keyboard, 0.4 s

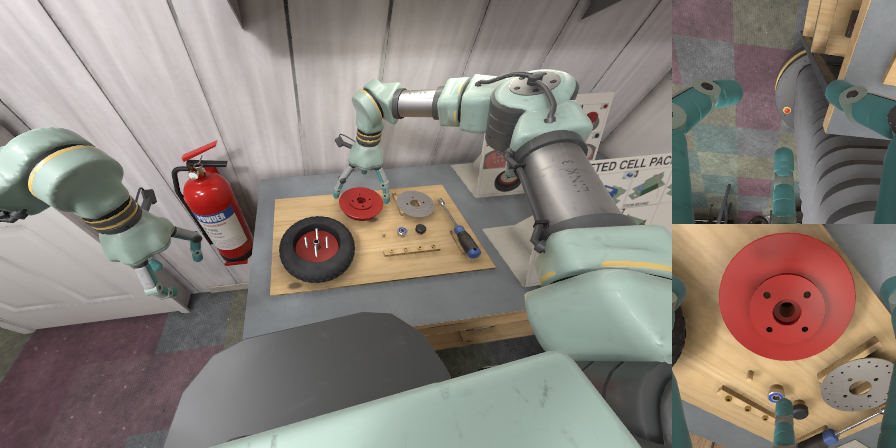R 79 457 531, -1 100 0, 93 1 37, 142, tips 0 -82 146, 70 41 147, -70 41 147. L -314 406 228, 0 100 1, 70 0 71, 70, tips 0 43 147, 37 -21 147, -37 -21 147. Base. Head -13 49. Camera 555, 0 76 65, 100 0 0

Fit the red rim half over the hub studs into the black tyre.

R> f1 w1
